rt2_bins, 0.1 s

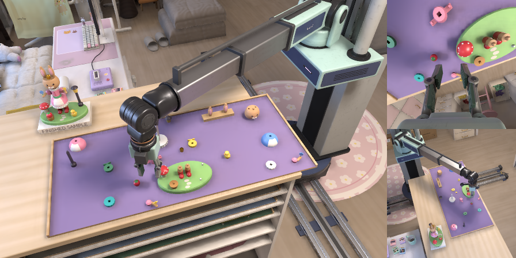R 869 457 926, 2 -1 -100, -90 43 -2, 38. Base. Camera 879 1042 1669, -17 -68 -71, -96 29 -4

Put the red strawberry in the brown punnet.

0 133 126 122 128 128 128 155 128 128 128
